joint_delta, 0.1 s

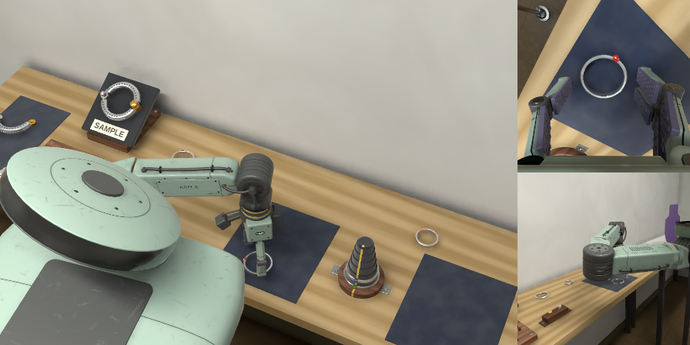R joints -54 91 78 132 -99 -98 -17, 567 -72 860, 0 0 -100, 88 47 0, 80. Torso joints 619. Base. Camera -472 -446 2246, 66 23 -72, 31 -95 -2

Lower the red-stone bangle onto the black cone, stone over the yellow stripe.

R499489520504522508499500 B500500500
